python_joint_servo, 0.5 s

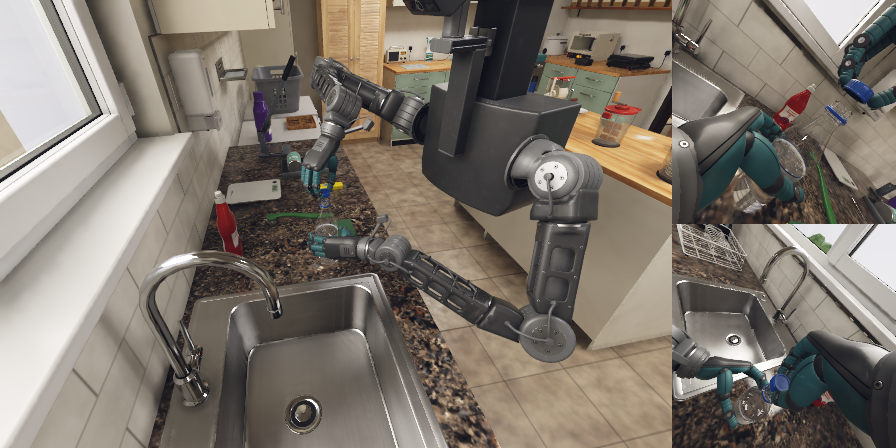R joints 122 55 -104 135 -100 67 -118, 420 -110 243, -1 0 -100, 93 37 -1, 24, tips 15 26 125, 21 66 126, 4 64 125, -13 59 122. L joints 17 28 -51 121 24 -30 88, 419 -111 102, -7 -96 -26, -100 7 1, 78, tips 15 0 125, 21 -93 126, 4 -93 126, -13 -94 122. Torso joints 377. Base. Camera 709 564 648, -35 -74 -57, -89 45 -3
right.servo_j([2.134, 0.967, -1.812, 2.352, -1.743, 1.170, -2.056])
right.gripper.move(0.024)
right.move_thumb(0.015, 0.026, 0.125)
right.move_index(0.021, 0.066, 0.126)
right.move_middle(0.004, 0.064, 0.125)
right.move_ring(-0.013, 0.059, 0.122)
left.servo_j([0.290, 0.482, -0.887, 2.113, 0.425, -0.521, 1.540])
left.gripper.move(0.078)
left.move_thumb(0.015, 0.000, 0.125)
left.move_index(0.021, -0.093, 0.126)
left.move_middle(0.004, -0.093, 0.126)
left.move_ring(-0.013, -0.094, 0.122)
torso.move(0.377)
base.move(0.000, 0.000, 0.000)

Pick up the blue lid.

right.servo_j([2.118, 0.976, -1.824, 2.367, -1.773, 1.162, -2.044])
right.gripper.move(0.009)
right.move_thumb(0.016, 0.041, 0.121)
right.move_index(0.020, 0.055, 0.123)
right.move_middle(0.004, 0.059, 0.123)
left.gripper.move(0.073)
left.move_thumb(0.015, -0.004, 0.125)
left.move_index(0.021, -0.090, 0.126)
left.move_middle(0.004, -0.091, 0.125)
left.move_ring(-0.013, -0.091, 0.122)
base.move(0.000, 0.000, -0.001)
